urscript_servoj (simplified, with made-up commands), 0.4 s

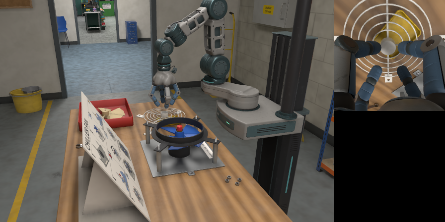R joints 56 -64 -3 133 0 50 -82, 413 -101 105, -1 0 -100, 1 100 0, 47, tips 0 -32 157, 33 0 157, 0 33 157, -33 0 157. Torso joints 597. Base. Camera 723 1159 597, -23 -90 -38, -97 25 -1
servoj([0.9821, -1.1194, -0.0524, 2.3196, -0.0059, 0.8797, -1.4236])
rq_move(181)
set_thumb([0.000, -0.032, 0.157])
set_index([0.033, 0.000, 0.157])
set_middle([0.000, 0.033, 0.157])
set_ring([-0.033, 0.000, 0.157])
set_torso([0.597])
set_base([0.000, 0.000, 0.0000])

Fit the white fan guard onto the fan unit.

servoj([0.9853, -1.1136, -0.0244, 2.3408, -0.0019, 0.8280, -1.4341])
rq_move(176)
set_thumb([0.000, -0.034, 0.158])
set_index([0.035, 0.000, 0.158])
set_middle([0.000, 0.034, 0.158])
set_ring([-0.035, 0.000, 0.158])
set_base([0.000, 0.000, 0.0003])
